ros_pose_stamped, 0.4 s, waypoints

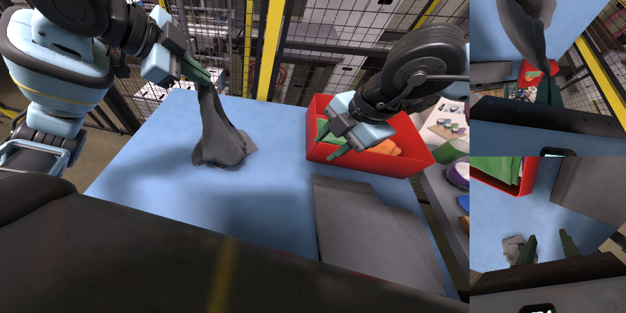R 478 -141 197, 10 10 -99, -81 -57 -14, 45. L 505 171 316, 51 -50 -70, 86 24 45, 3. Base. Head 14 54. Camera 185 18 499, 56 14 -81, 25 -97 0
right_pose: {position: {x: 0.4777, y: -0.1406, z: 0.1974}, orientation: {x: -0.887, y: 0.456, z: -0.022, w: 0.068}}
right_gripper: {position: 0.0454}
left_pose: {position: {x: 0.5048, y: 0.1705, z: 0.3160}, orientation: {x: 0.615, y: 0.688, z: -0.018, w: 0.386}}
left_gripper: {position: 0.0027}
base: {forward: 0.0000, left: 0.0000, turn_left: 0.000}
head: {pan: 0.251, tilt: 0.951}

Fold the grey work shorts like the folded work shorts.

right_pose: {position: {x: 0.4776, y: -0.1406, z: 0.1975}, orientation: {x: -0.887, y: 0.456, z: -0.022, w: 0.068}}
left_pose: {position: {x: 0.5105, y: 0.2172, z: 0.2863}, orientation: {x: 0.630, y: 0.689, z: -0.056, w: 0.352}}
left_gripper: {position: 0.0058}
base: {forward: 0.0000, left: 0.0002, turn_left: 0.000}
